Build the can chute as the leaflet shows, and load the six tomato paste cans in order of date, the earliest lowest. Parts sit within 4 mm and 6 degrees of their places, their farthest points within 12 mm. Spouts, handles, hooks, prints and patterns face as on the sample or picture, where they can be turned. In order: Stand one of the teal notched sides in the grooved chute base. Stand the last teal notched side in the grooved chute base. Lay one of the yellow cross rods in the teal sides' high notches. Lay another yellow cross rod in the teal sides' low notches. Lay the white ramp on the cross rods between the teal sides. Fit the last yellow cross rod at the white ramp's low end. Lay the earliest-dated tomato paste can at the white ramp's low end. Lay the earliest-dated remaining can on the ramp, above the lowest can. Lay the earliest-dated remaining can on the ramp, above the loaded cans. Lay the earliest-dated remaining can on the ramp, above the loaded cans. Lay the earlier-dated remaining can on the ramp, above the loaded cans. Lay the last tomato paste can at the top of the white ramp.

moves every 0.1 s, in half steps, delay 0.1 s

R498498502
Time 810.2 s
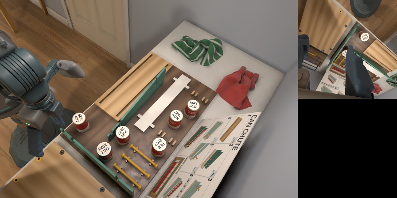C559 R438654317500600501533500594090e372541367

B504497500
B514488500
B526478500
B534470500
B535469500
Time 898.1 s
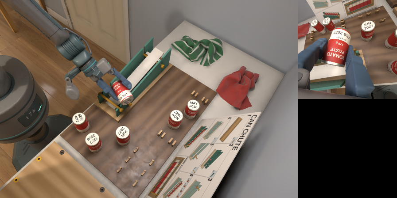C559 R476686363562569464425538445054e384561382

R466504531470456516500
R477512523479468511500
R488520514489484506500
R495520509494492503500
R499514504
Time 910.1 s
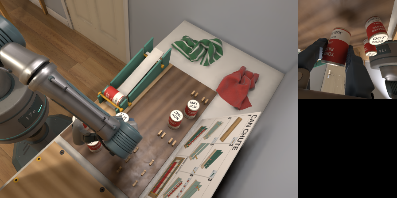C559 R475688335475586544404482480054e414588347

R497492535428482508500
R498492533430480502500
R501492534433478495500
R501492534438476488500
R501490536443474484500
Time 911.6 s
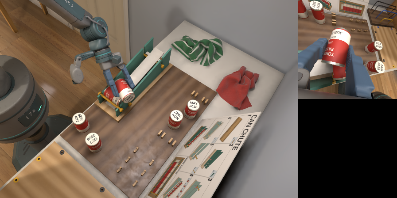C559 R478684365539570441419496442053e391565390

R503492550515468480500
R502494546518472483500
R502498542518476485500
R501506534515482490500
R499516524511488494500
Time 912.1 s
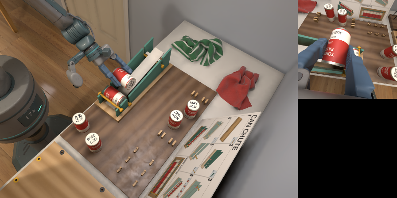C559 R479684377563569464437518424053e384561388

R500522514
R501520508
R501512504
R498504500
R498498498
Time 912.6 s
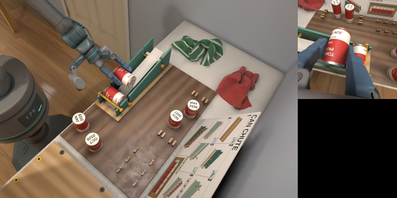C559 R480689380564569467439520423053e388563389

hold
hold
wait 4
R497496494
hold
hold
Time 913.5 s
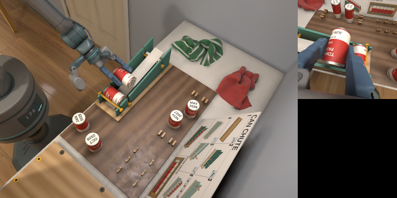C559 R480689379564569467439520423053e388563389

hold
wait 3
R498502500
R500510502
R501522504498502500500
R503532504
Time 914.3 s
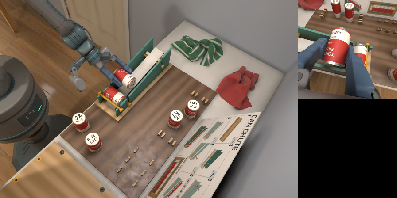C559 R480691380564569467439520424053e390565390

R503538506
R501538504
R499530504
R498524502
R500512500
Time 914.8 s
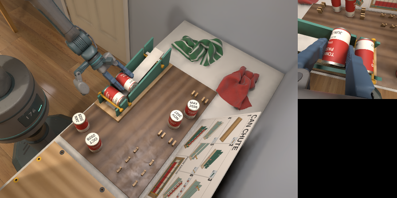C559 R481701381564569466438519424053e399570393

R500504500
hold
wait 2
R498498498500500500510
R498498498500500500504
hold
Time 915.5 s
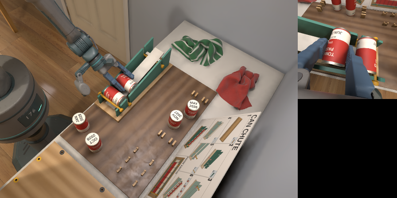C559 R481702381563569466438519424054e400571393

hold
R496494499
R495490497
R493474495
R491452491
